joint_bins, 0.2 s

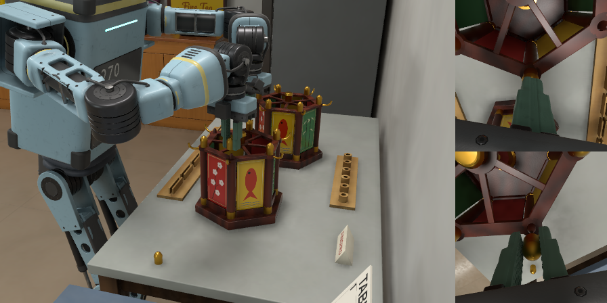R joints 86 31 -73 99 80 -101 -7, 460 -134 234, 1 0 -100, 95 -31 0, 19. L joints 97 22 -86 95 87 -93 -34, 450 63 239, 1 1 -100, -95 30 0, 0. Torso joints 509. Base. Camera 765 -1131 690, -27 87 -42, 95 30 0

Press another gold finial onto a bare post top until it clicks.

128 127 128 128 128 128 129 1 128 128 128 128 128 128 128 0 128 128 128 128
